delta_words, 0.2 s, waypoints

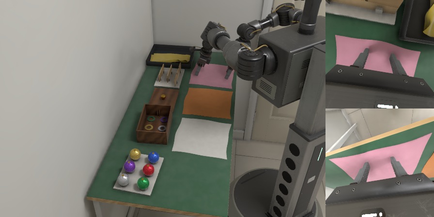R 350 1098 1751, -30 95 9, -27 0 -96, 60. L 176 1098 1800, -30 95 9, 28 0 96, 60. Base. Camera 1120, -2 61 79, 100 4 0

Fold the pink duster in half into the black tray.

R left 2 down 6 tipaway 0 L left 2 down 6 away 1 B500500500
